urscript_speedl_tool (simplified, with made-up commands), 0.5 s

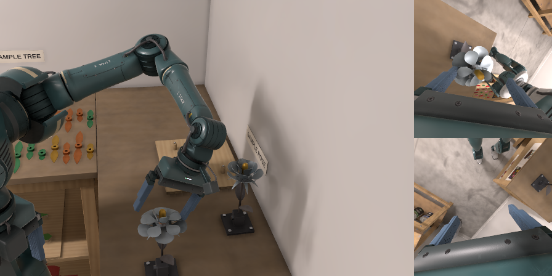R -264 559 432, 0 100 0, 47 0 88, 110. L -56 680 728, -43 89 -17, -83 -46 -31, 110. Base. Camera 1800, 4 55 83, 100 -6 0

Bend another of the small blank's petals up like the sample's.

right: speedl(in_tool([0.000, 0.000, 0.000, 0.00, 0.00, 0.00]), a=5)
right: rq_move(0)
left: speedl(in_tool([0.000, 0.051, -0.032, 0.00, 0.00, 0.00]), a=5)
left: rq_move(0)
set_base([0.000, 0.000, 0.000])
